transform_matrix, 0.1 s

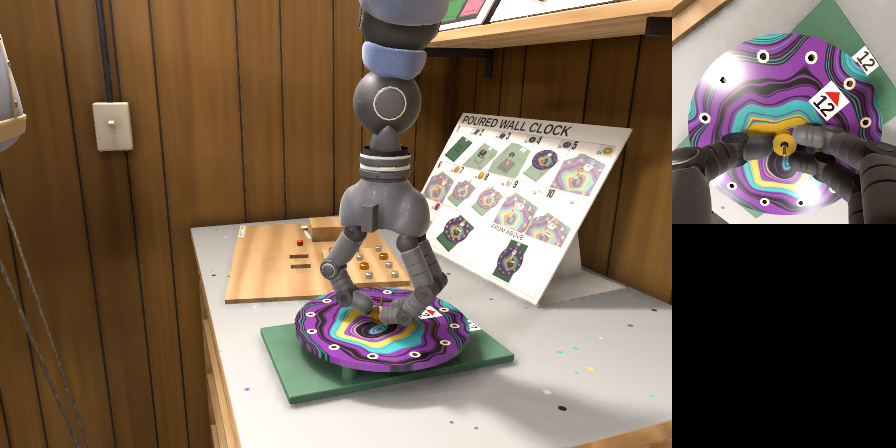R 621 -239 49, -1 0 -100, 71 -71 -1, 17, tips 0 -23 158, 15 18 160, -15 16 161. Camera 385 -804 337, 29 92 -27, 95 -30 0
matrix: 0.706 0.709 -0.005 0.621 0.709 -0.706 0.002 -0.239 -0.002 -0.005 -1.000 0.049; gripper: 0.017; thumb: 0.000 -0.023 0.158; index: 0.015 0.018 0.160; middle: -0.015 0.016 0.161

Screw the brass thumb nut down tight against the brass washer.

matrix: 0.842 0.539 0.002 0.621 0.539 -0.842 0.001 -0.240 0.002 0.000 -1.000 0.048; gripper: 0.014; thumb: 0.000 -0.020 0.157; index: 0.015 0.016 0.159; middle: -0.015 0.015 0.160
